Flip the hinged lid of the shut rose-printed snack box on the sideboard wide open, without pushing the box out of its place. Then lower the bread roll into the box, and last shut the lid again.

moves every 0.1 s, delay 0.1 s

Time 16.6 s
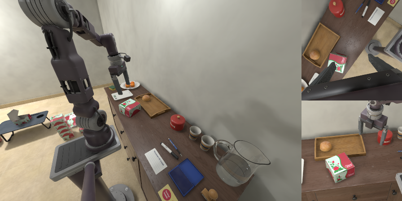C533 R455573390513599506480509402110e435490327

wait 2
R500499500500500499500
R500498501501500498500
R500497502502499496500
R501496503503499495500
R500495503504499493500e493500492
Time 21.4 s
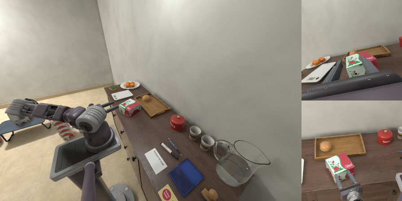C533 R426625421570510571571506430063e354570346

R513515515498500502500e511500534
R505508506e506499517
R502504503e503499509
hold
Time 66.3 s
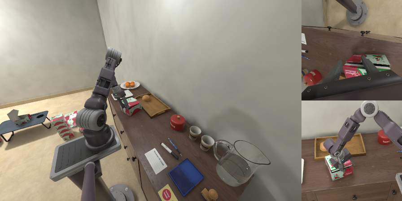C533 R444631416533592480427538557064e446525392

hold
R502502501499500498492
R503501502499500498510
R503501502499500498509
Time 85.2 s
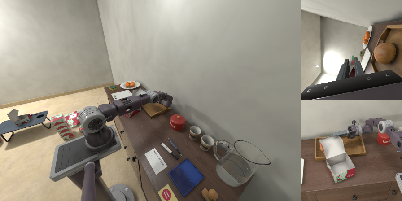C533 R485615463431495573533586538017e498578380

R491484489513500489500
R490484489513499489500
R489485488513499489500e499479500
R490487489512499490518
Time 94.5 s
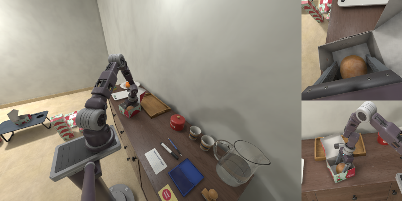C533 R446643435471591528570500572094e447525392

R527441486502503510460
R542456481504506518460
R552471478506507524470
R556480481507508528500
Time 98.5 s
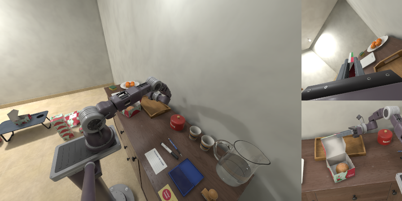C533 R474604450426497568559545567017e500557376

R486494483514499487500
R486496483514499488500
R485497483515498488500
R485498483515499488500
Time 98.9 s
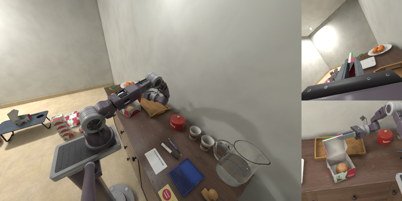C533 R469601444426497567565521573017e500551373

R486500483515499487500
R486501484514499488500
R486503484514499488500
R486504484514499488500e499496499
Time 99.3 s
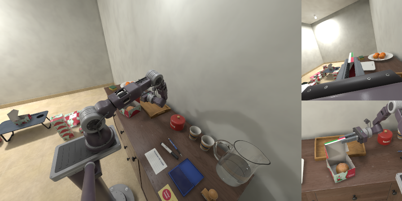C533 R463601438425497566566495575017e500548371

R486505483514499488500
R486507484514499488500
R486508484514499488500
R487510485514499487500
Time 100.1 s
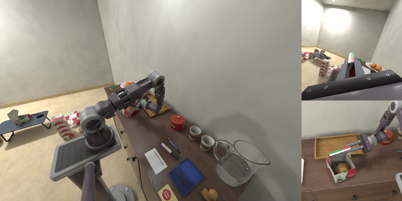C533 R453607426424497565556446563019e502550369

hold
R499498499498499499500
R495488495491496495500
R492477491483493490465
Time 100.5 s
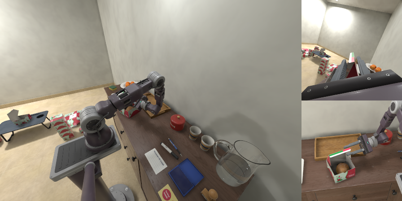C533 R452607425423499564554446564035e501546369

R495474497478490487500
R501478506476489486500
R506483514476489487500
R507488517477491486500
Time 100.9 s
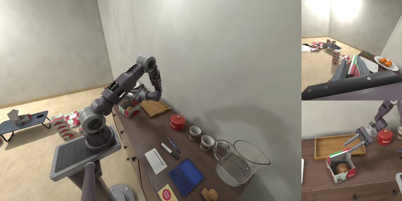C533 R451598425418530549536460585017e484524371

R505501517477491486500
R502514516476491486500
R500524515476490486500
R498528512478491487500
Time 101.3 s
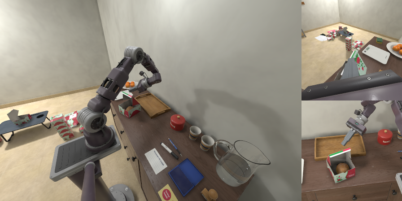C533 R453599431421557524519485597000e473524381

R492531499486494491500
R485533486494498496500
R482536480
R485538483e497508507
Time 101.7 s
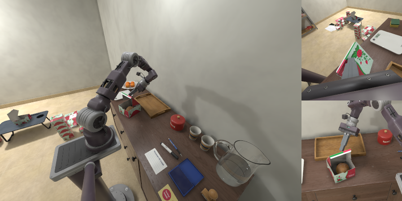C533 R449611430426567508511500599000e469529387

R490542488e501517511
R495542493e504523513
R499535497
R500523500
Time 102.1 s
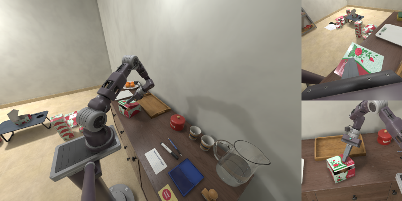C533 R446627425426567508511500599000e470536391

R501512501
R500504501500500500500
hold
R500502500
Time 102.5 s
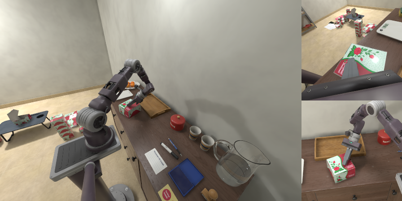C533 R446631426426566508511500599000e471538392

hold
R501491500500500499540
R502470500500500499540
R504451500500500500540
R507444499500500500540
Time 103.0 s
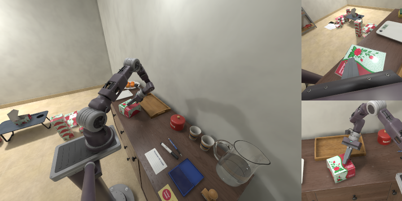C533 R446624426426567508511500599019e469531388

R509444499500500500540
R510442499500500500540
R508454499499500501540
R505474499499500501522
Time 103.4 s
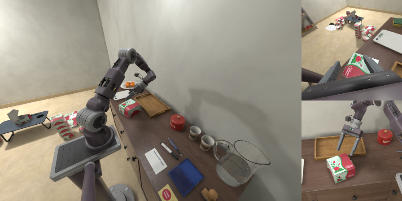C533 R450602425427568509511499599098e466520381

hold
hold
hold
hold
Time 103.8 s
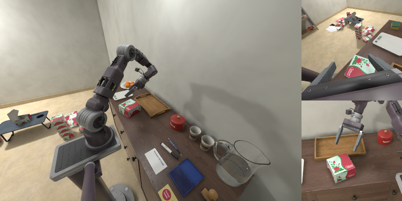C533 R451599425426567508511500599110e467520381

hold
hold
hold
hold
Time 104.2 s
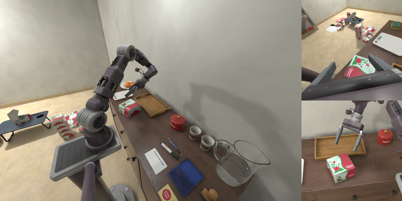C533 R451598425426567508511500599110e467520381

hold
hold
hold
hold
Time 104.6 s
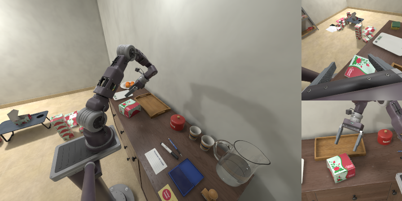C533 R451598425426567508511500599110e467520381

done
